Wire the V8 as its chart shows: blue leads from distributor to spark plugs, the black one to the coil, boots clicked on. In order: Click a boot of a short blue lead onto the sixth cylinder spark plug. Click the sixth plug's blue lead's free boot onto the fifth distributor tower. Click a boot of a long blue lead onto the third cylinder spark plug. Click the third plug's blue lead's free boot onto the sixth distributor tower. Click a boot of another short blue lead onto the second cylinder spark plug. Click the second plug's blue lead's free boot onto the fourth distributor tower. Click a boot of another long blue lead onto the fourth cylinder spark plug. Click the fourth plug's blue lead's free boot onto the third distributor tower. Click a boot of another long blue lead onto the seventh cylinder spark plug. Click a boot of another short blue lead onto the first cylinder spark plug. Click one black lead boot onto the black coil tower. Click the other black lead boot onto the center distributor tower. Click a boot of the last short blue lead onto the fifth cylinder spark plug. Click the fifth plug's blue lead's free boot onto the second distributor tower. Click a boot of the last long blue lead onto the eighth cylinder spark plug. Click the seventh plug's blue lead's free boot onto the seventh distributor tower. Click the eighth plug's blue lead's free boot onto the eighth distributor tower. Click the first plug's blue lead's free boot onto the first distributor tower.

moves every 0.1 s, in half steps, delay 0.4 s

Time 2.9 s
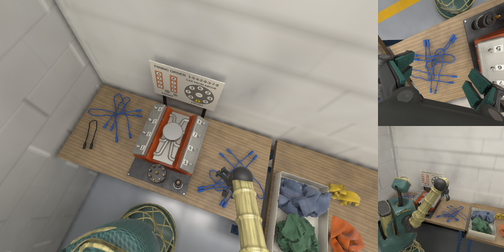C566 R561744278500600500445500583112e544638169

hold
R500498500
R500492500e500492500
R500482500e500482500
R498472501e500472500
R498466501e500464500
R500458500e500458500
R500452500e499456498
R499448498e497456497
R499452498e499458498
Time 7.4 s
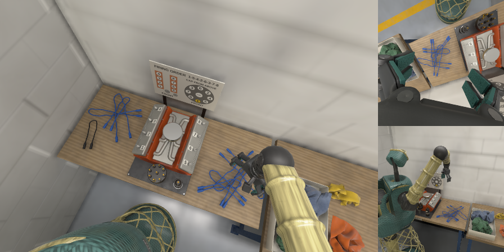C566 R561675278500600500445500583112e544568169

B447499523
R496498501 B440499525
B437498526
B436498527
B437499525
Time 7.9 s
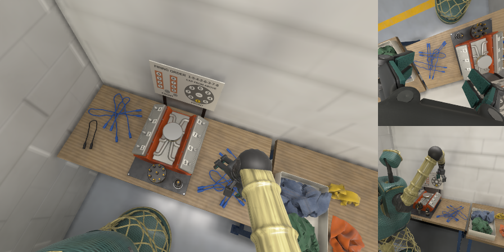C566 R543675275499600500441500581112e533569166

B441499523
B448499522
B457499518
R505504503 B467499513
B479500507
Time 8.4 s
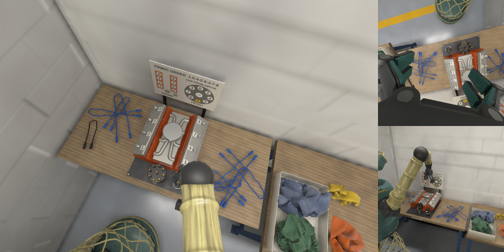C566 R506674266500600500433500575112e508568157

hold
hold
hold
hold
hold
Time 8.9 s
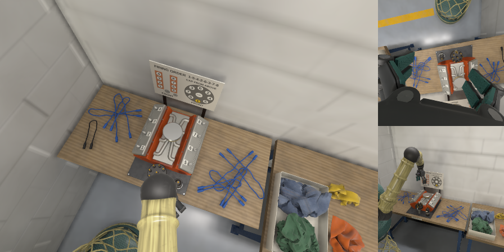C566 R487674259500600500430500571112e492568149

hold
hold
hold
hold
hold
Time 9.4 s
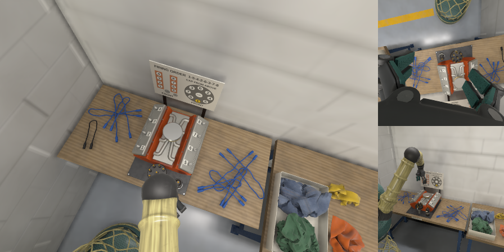C566 R487675259500600500430500571112e492568149

hold
R500502503
R499504506503500503500
R499508511503502507500
R500512516503504510500e513510507
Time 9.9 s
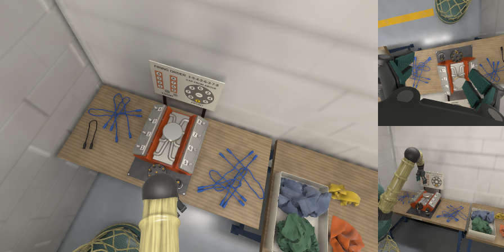C566 R488675260500600500430500571112e492568149

R501514520506504513500e513510510
R500516528510504515500e519514508
R501520533512506518500e526522510
R505524537512508521500e531526513
R508526542514510524500e537530514
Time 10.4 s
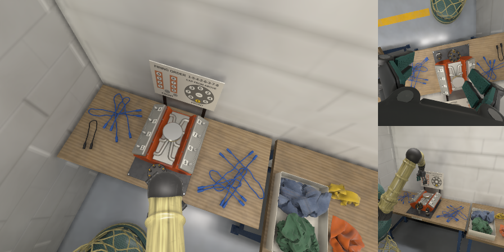C566 R488677262494600502431494572112e495570150

R512528550517512525500e540534514
R518530555519514526500e543538514
R525532557520518525500e545542515
R536534561523522525500e548546515
R546538563523526525500e548550515
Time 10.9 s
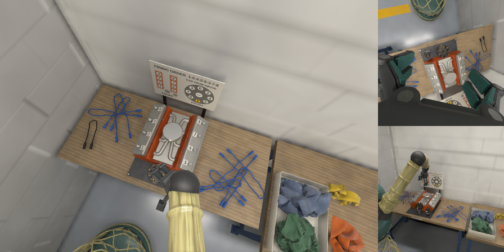C566 R489683272476596515440473575112e502576154

R559542563522528524500e551556515
R572548563523532522500e553562514
R586554562524536520500e551564513
R598562557522540518500e551568513
R607566553521542514500e553572511
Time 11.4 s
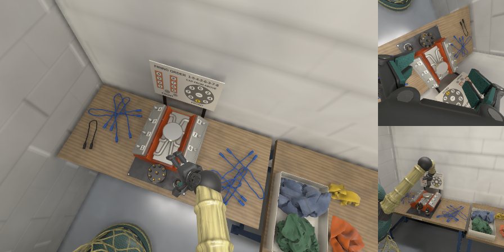C566 R499693289460583538464448577112e513588159

R617570549522544508500e549574509
R629576542520546502500e547578511
R636584531514548499500e546580509
R643594515510550497500e543582506
R647608494503550495500e541586506
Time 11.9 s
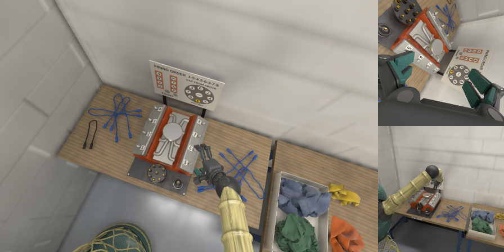C566 R528711305469566569503428570112e529609164

R646622474497550493500e540588501
R646632454491552492500
R638642435484550493500e533588496
R625648417478548495500e529588495
R609650402472544494500e528590493
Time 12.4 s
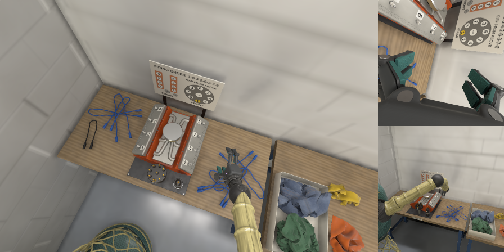C566 R566738307504562578530424558112e540631167

R591646396468540495500e525590490
R572636395465534498500e519584492
R554624398463530502500e513576497
R536594420464522503500e510570497
R518554455468514505500e507560502
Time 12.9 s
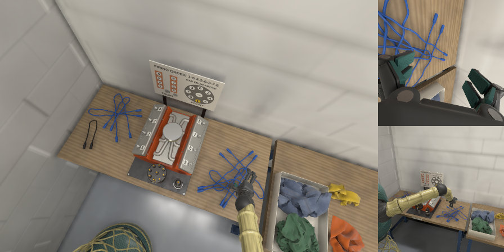C566 R596774287533574558548434557112e546649167

R505526481471508508500e500544503
R495512491476504512500e501540507
R488512492479502515500e500538500
R486510489480500516500e500534503
R480512488482498519500
